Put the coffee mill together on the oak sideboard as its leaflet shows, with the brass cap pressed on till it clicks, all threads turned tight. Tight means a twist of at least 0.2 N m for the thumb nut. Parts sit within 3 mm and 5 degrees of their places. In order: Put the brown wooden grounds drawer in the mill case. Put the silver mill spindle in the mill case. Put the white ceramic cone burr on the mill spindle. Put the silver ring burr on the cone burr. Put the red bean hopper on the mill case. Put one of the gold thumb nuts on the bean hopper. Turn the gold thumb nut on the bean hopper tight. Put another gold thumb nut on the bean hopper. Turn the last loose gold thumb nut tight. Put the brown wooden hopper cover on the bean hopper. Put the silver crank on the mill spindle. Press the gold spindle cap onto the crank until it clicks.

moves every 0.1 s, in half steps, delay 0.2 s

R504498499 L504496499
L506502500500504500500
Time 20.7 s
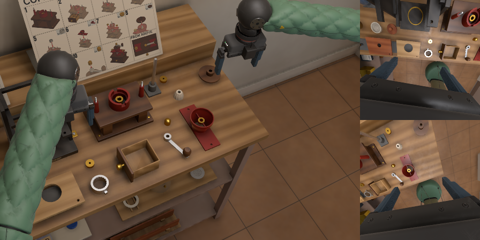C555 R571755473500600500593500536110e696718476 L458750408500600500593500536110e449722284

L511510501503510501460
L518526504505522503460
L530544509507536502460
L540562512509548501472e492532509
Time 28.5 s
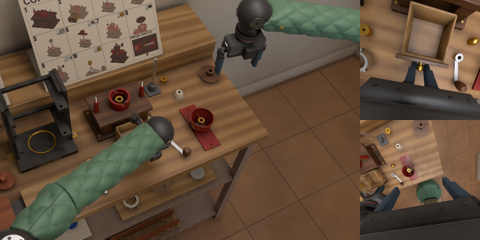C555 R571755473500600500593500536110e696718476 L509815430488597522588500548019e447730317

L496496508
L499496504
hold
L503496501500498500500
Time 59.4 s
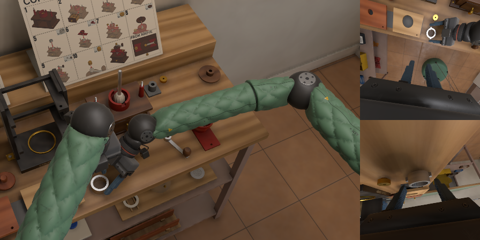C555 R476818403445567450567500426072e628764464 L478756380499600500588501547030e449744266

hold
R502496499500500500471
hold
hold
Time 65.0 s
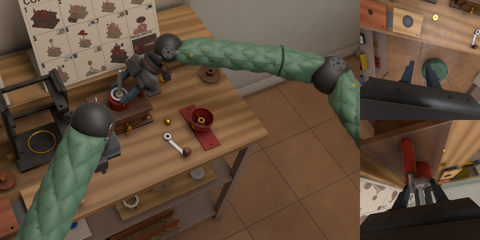C555 R485792468435567464549501413053e648754473 L478756380499600500588500547030e449744265

hold
R502498499500500500500
R501496497
hold
hold
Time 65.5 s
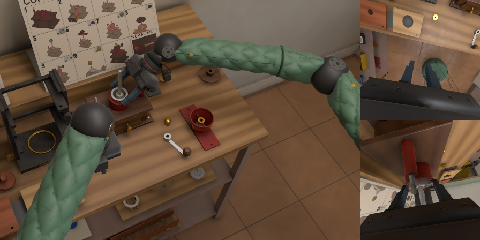C555 R485792468435567463549500413064e647755473 L478756380499600500588500547030e449744265

hold
R510488503
R520480508
R537464511
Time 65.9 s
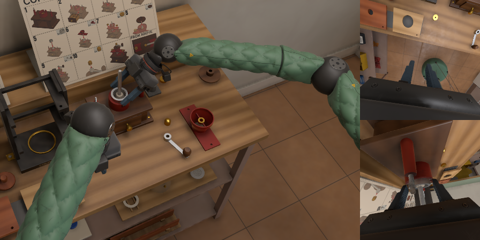C555 R485792468435567463549500413064e648755473 L478756380499600500588500547030e449744265

R553454512500500500538
R565448505501500497500
R575454498504500494500
R590464486508500487500
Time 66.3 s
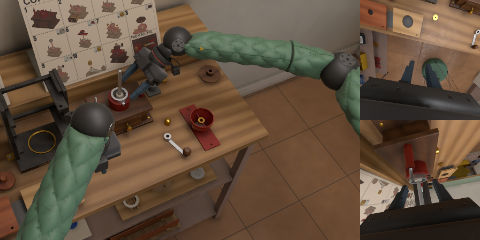C555 R495784470435567464549500413080e657750476 L478756380499600500588501547030e449744265

R599482481512500479500e558436508
R608504482517500469500
R611524486522500459500
R611544490524500454500
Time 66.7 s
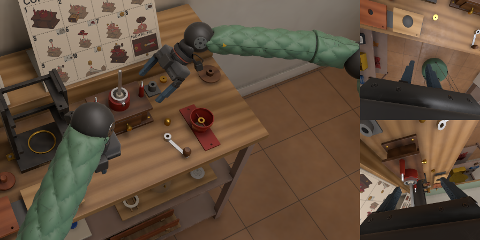C555 R514780467445578470549501413102e672736478 L478756380499600500588500547030e449744265

R607554493525500456500
R606560496525500456500
R598556496522500459500e494450487
R594554498522500459500
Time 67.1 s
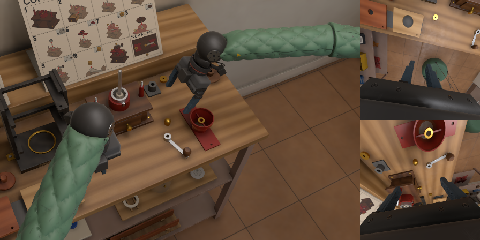C555 R534789466468593483548501412102e677725477 L478756380499600500588500547030e449744265

R586548498519500464500
R564534497516500471500
R542520499511500482500
R521510499505500490500
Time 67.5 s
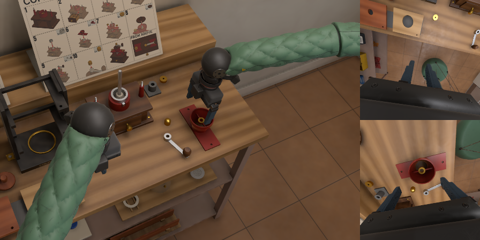C555 R552800465493600497548501412102e678715475 L478756380499600500588500547030e449744265

hold
R504498499
hold
hold
hold
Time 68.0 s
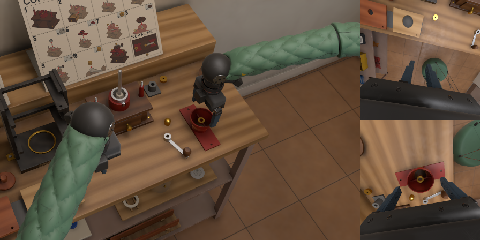C555 R555802465500600500548500412102e677713474 L478756380499600500588501547030e449744265

R502502499
R501512497
R501526497
R501538497
R501540497
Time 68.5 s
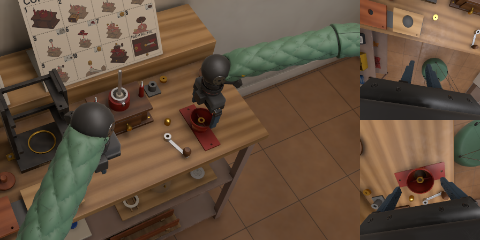C555 R555804465500600500548500412102e677713474 L478756380499600500588500547030e449744265

R501536497
R502522499e484514501
R504510499e485510501
R504500499
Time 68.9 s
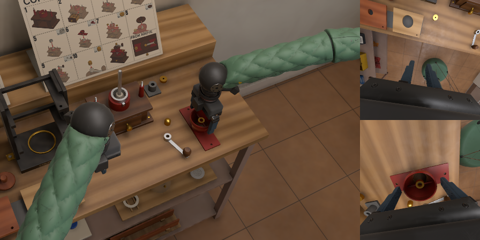C555 R555813465500600500548500412102e675718475 L478756380499600500588501547030e449744265

hold
R502498499
R502498499500500500468
hold
hold
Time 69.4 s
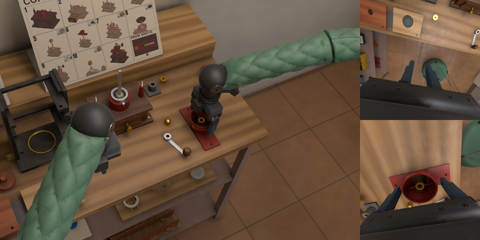C555 R555814465500600500548500412102e675718475 L478756380499600500588500547030e449744265

hold
hold
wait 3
R501488497
R501478497500502500500
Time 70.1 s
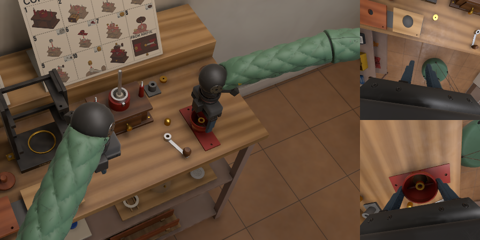C555 R555814465500600500548500413080e675718475 L478756380499600500588500547030e449744265

R494456500500506500500
R484438501500512500500
R468420500500520500500
R457420498500526500500e456466481
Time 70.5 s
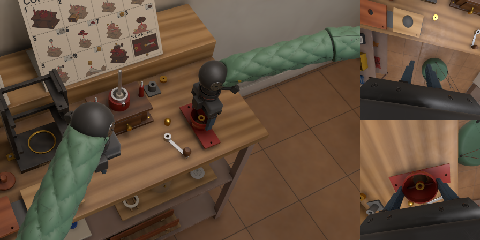C555 R553806465500600500544500410080e674714474 L478756380499600500588501547030e449744265

R445418500500534500500
R437416500501540502500
R430416500503542501500
R430414500502544499500
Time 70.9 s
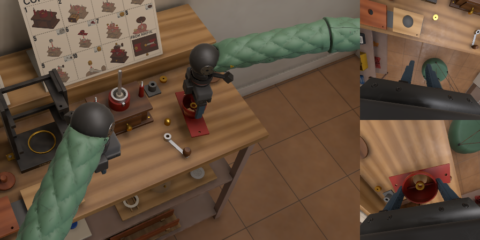C555 R544792465500600499526499403080e669708471 L478756380499600500588500547030e449744265

R429412501500544500500
R435418501501542502500e426472464
R435420501501542502500e425472460
R435420501503544501500
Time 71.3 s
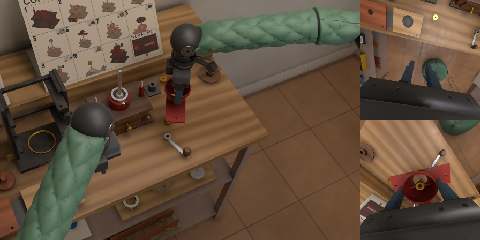C555 R529776466501600500495500400080e656700465 L478756380499600500588501547030e449744265

R431422502500548500500
R429426503500552500500
R421430504501558502500
R417434505503564501500
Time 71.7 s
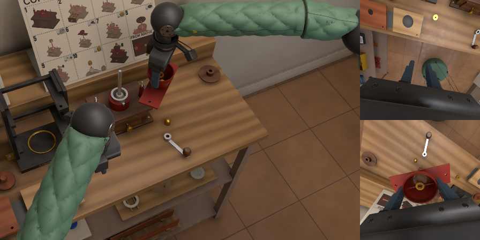C555 R512758466501600499458500409080e639692454 L478756380499600500588501547030e449744266

R417446505502564499500
R421464504502558499500
R432492504503548501500
R453516505501536502500
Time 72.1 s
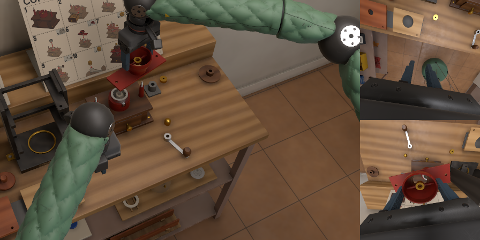C555 R494748468501600500422500437080e619692442 L478756380499600500588501547030e449744266

R474536505501522502500
R488544502501510502500
R497538499 L504496499
R501522497
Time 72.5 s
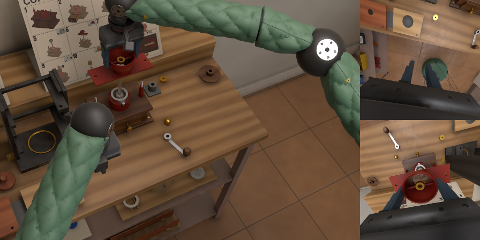C555 R487755469500600500412500452080e612697439 L478756380499600500588501547030e449744266

R503506497
hold
hold
hold
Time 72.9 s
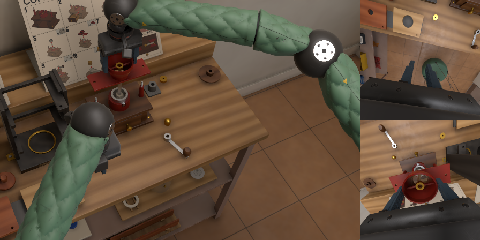C555 R486758468500600500412500452080e611699440 L478756380499600500588500547030e449744266

hold
R506502500
R508508499
R508514499
R506516498
R504522499e475526494
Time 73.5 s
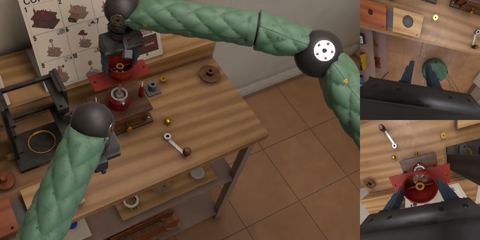C555 R487760469500600500412500452080e612699441 L478756380499600500588500547030e449744266

R504528499
R504538499
R504546499
R504542499
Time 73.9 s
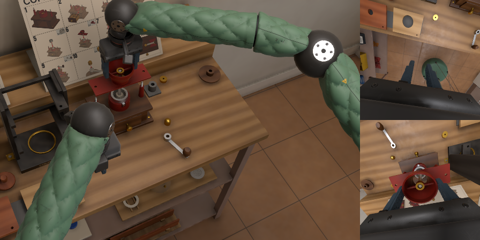C555 R487765469500600500412500452080e612700441 L478756380499600500588500547030e449744266

R504532499
R504524499500500500500
R504520499
R504518499
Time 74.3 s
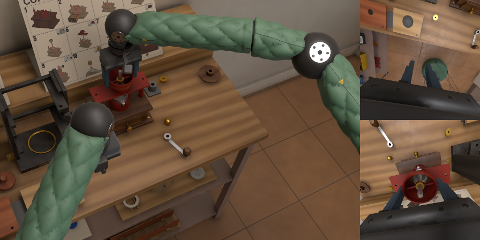C555 R487775469500600500412500452080e612705443 L478756380499600500588501547030e449744266

R504518499
R502512499
R502508499
hold
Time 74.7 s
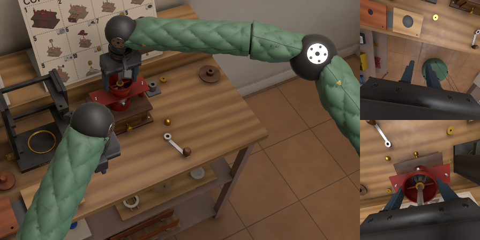C555 R487779469500600500412500452080e612707444 L478756380499600500588500547030e449744266

hold
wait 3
R503496497
hold
R503496495
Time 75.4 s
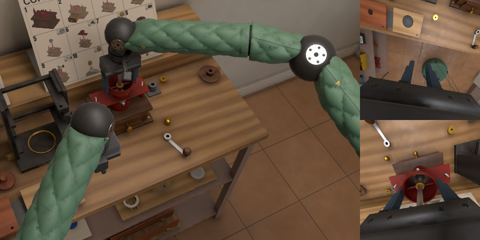C555 R487781469500600500412500452080e611707444 L478756380499600500588500547030e449744266

hold
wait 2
R504498499500500500514
hold
hold
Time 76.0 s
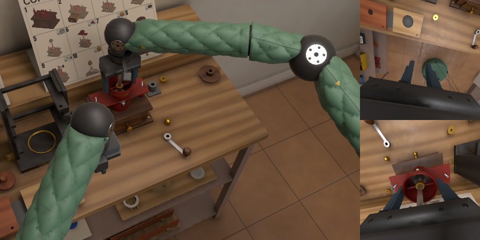C555 R487781468500600500412500452080e611707444 L478756380499600500588500547030e449744266

hold
hold
hold
R502484499
R502470499
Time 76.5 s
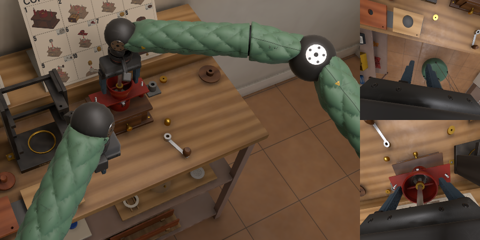C555 R487781468500600500412500452094e611707444 L478756380499600500588500547030e449744266

R504450499
R506434498
R513418500503496501500
R522418501505492503460
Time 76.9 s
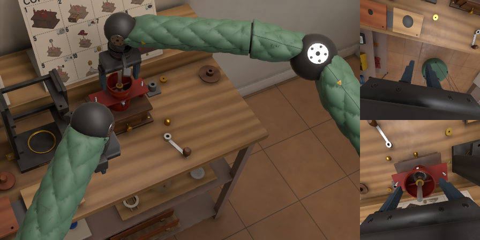C555 R487774468500600500412500452094e611705443 L478756380499600500588500547030e449744266

R541428507511488507460e530458502
R555452513514484510460e554454516
R568480526517482513467
R572510537520484514500
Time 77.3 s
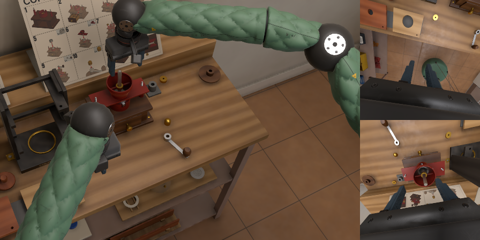C555 R494759470496600507417500445056e622692444 L478756380499600500588500547030e449744266

R569540553522488516500
R557558561520494516500
R546568561518496515500
R541570560518496515500
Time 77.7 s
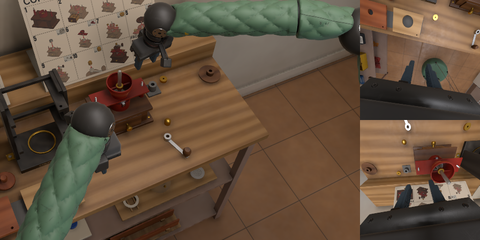C555 R507765480484596521422500438044e640687452 L478756380499600500588501547030e449744266

R539572561518492515500
R538576563516486516500e531538534
R534580562516482516500
R526578559515478514500
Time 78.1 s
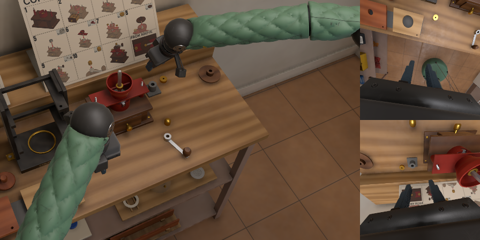C555 R515782493472591531426500433044e650691458 L478756380499600500588500547030e449744265

R524582559513476514500
R524580557511474515500
R524574553511476515500
R520560542509480514500e518562530
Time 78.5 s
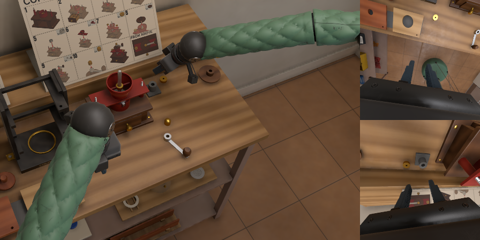C555 R519799506458584533438500421044e658701466 L478756380499600500588500547030e449744265

R514542529506486511500
R511524520504492507500
R507512508503496503500
hold
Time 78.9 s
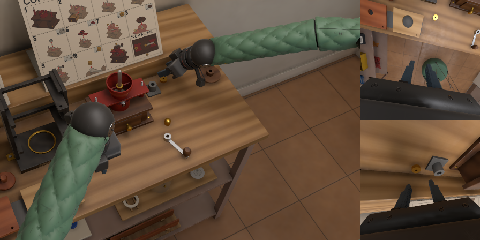C555 R522809512449580532447500415044e662708470 L478756380499600500588501547030e449744265

hold
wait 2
R502502499
R501510497
R501526497
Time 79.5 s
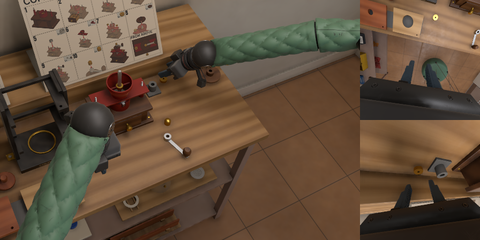C555 R523810513448579532448500415044e663710471 L478756380499600500588500547030e449744265

R501538496e487552513
R501542496e494570519
R501538497e495564516
R502522499e490540508
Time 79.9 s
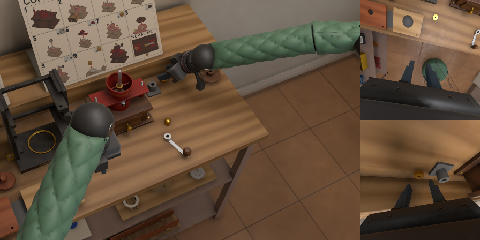C555 R522817513448579532448500415044e663717473 L478756380499600500588500547030e449744265

R504510499
hold
hold
R502496499500500500472
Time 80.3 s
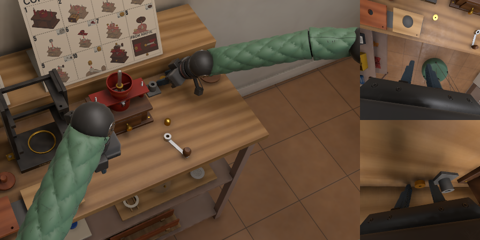C555 R522822513448579532448500415044e663721474 L478756380499600500588501547030e449744265

R502498499
hold
hold
hold
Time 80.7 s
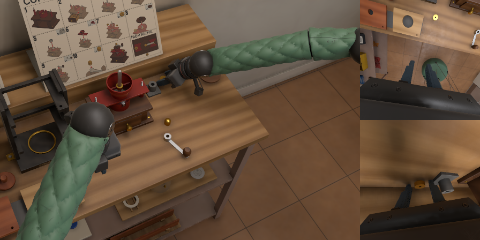C555 R522822513448579532448500415026e663721474 L478756380499600500588500547030e449744265

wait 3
R503488497
R503476497
R499460492501494502500
R495448485501486502500
